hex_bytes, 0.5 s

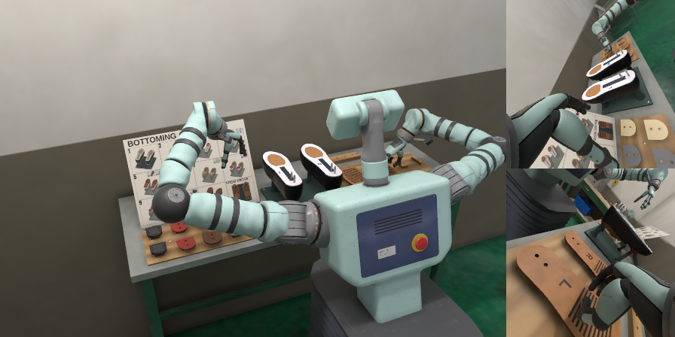R 484 866 1435, 0 100 1, -94 0 -34, 7, tips 15 26 90, 15 53 92, 5 36 62. L -84 664 1185, 0 100 0, -58 0 -82, 81, tips 13 10 103, 18 -89 104, 3 -90 105. Base. Camera 913, -2 51 86, 100 4 0

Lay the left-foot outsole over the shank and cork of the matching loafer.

809808805800800800EB98008008007FA80D807800800800800800800800800800000800800800800800800800800800800800800
